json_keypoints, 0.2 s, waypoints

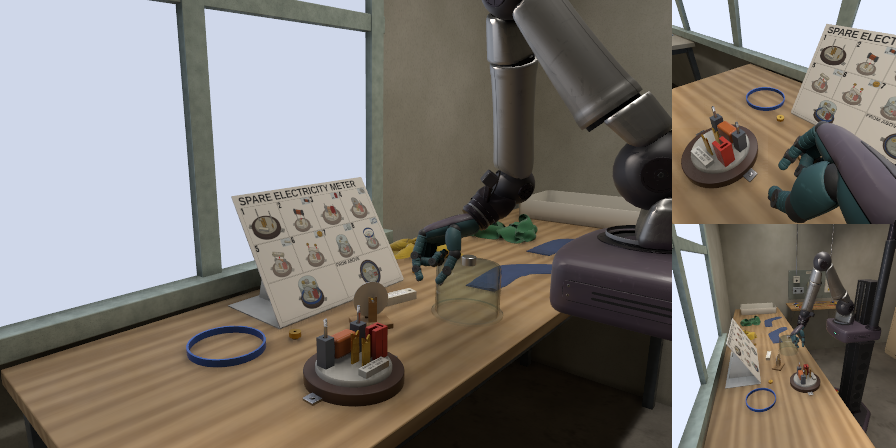R 387 90 140, -13 52 -85, 94 32 5, 11, tips 15 29 124, 15 66 125, 7 43 74, -10 40 66, -22 40 59. Base. Camera -126 844 439, 69 -69 -21, -71 -71 -2
{"arm": {"points": [402.0, 28.1, 241.5, 372.2, 85.0, 139.0, 401.2, 94.9, 140.7], "thumb": [14.9, 28.8, 124.0], "index": [15.5, 65.8, 124.9], "middle": [6.6, 43.3, 74.3], "ring": [-10.0, 40.0, 66.0], "little": [-21.6, 39.6, 59.2]}, "base": [0.0, 0.0, 0.000]}

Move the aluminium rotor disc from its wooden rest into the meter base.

{"arm": {"points": [477.1, 33.4, 238.7, 485.5, 94.8, 135.0, 510.7, 86.0, 135.3], "thumb": [14.7, 29.9, 124.5], "index": [15.2, 63.6, 125.4], "middle": [6.5, 43.4, 74.5], "ring": [-9.9, 40.1, 66.5], "little": [-20.9, 39.7, 58.8]}, "base": [0.1, -0.3, 0.000]}
